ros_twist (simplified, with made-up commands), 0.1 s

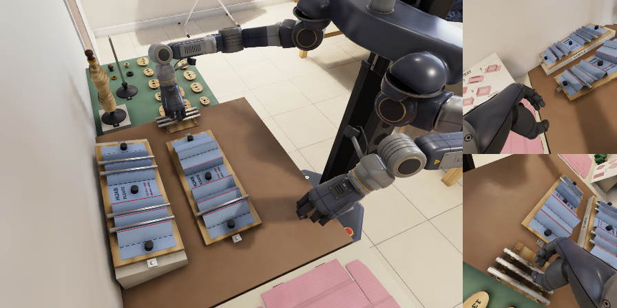R 553 -301 57, 0 -31 -95, 0 95 -31, 16, tips 15 31 124, 24 63 126, 6 62 125, -10 40 66, -22 39 60. L 383 311 169, 8 -17 -98, -100 0 -8, 27, tips 15 -26 124, 23 -68 125, 7 -68 125, -10 -40 66, -21 -39 60. Base. Camera 706 585 790, -26 -62 -74, -92 39 -1

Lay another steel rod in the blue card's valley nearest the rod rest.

right_twist: {linear: {x: 0.002, y: 0.007, z: -0.044}, angular: {x: 0.00, y: 0.00, z: 0.00}}
right_gripper: {position: 0.016}
right_thumb: {thumb_x: 0.000, thumb_y: 0.000, thumb_z: 0.000}
right_index: {index_x: 0.000, index_y: 0.000, index_z: 0.000}
right_middle: {middle_x: 0.000, middle_y: 0.000, middle_z: 0.000}
right_ring: {ring_x: 0.000, ring_y: 0.000, ring_z: 0.000}
right_little: {little_x: 0.000, little_y: 0.000, little_z: 0.000}
left_twist: {linear: {x: 0.000, y: 0.000, z: 0.000}, angular: {x: 0.00, y: 0.00, z: 0.00}}
left_gripper: {position: 0.027}
left_thumb: {thumb_x: 0.000, thumb_y: 0.000, thumb_z: 0.000}
left_index: {index_x: 0.000, index_y: 0.000, index_z: 0.000}
left_middle: {middle_x: 0.000, middle_y: 0.000, middle_z: 0.000}
left_ring: {ring_x: 0.000, ring_y: 0.000, ring_z: 0.000}
left_little: {little_x: 0.000, little_y: 0.000, little_z: 0.000}
cmd_vel: {linear: {x: 0.000, y: 0.000}, angular: {z: 0.00}}
